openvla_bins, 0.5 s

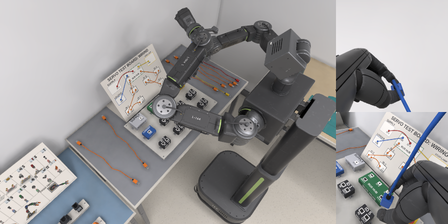R 120 -206 1321, -6 82 57, -95 -23 23, 19, tips 13 17 104, 13 61 106, 6 37 62, -8 34 55, -18 33 50. L 60 -416 1044, -26 -38 88, 45 76 47, 2, tips 12 -28 104, 14 -48 106, 5 -38 53, -9 -36 47, -18 -35 43. Base. Camera 2067, -2 -55 -84

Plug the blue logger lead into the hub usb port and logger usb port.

128 128 128 128 128 128 16 128 134 128 129 119 128 128 128 128 128 128 128 128 128 128 128 128 128 128 128 128 0 128 128 128 128 128 128 128 128 128 128 128 128 128 128 128 128 128 128
